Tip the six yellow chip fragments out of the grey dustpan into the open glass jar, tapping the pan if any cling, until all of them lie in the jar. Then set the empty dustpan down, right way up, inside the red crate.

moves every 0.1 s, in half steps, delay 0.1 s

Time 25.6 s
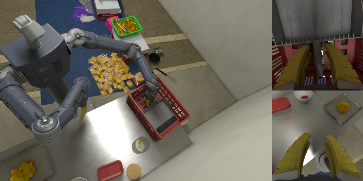C564 R451776322485573434402500521047e438695287 L584812370516597479419501441047e543769461

L499434502498500499500
L499414502497500497500
L497398503494500495500
L496390505491500492540
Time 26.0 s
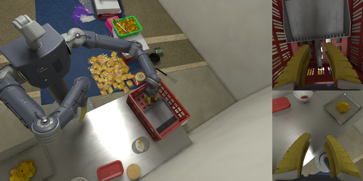C564 R451776322485573434402500521047e438695287 L583797370517596478419501441047e545763462

L495388509488500490540
L494390511482500488540
L491398511479500485540
L491410511477500484540
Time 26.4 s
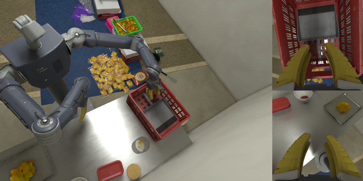C564 R451776322485573434402500521047e438695287 L582774372525591467419501441051e546753467

L492434509480500486540
L497460507486500491540
L497482503493500497527
hold
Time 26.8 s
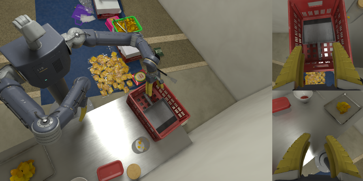C564 R451776322485573434402500521047e438695287 L581762373532584457419501441088e545751474

L500500500
hold
hold
hold
